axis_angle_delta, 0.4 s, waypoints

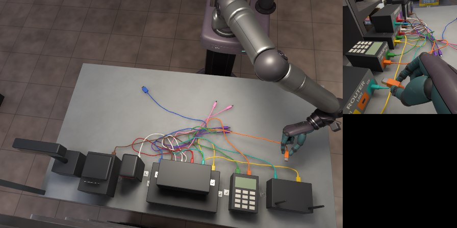R 538 299 910, 70 -7 -71, -4 -100 5, 1, tips 19 38 124, 15 62 126, 6 46 61, -10 43 55, -22 42 51. Base. Camera 879 -43 1950, -38 -13 -91, -17 98 -7

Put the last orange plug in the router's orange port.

position: 4.8 2.6 -6.5; rotation: 0.24 0.01 -0.97 1.8; gripper: 0.0; thumb: 0.1 2.8 -1.4; index: 0.7 -3.2 -1.6; middle: 0.0 0.0 0.0; ring: 0.0 0.0 0.1; little: 0.0 0.0 0.0
base: 0.0 0.0 0.0
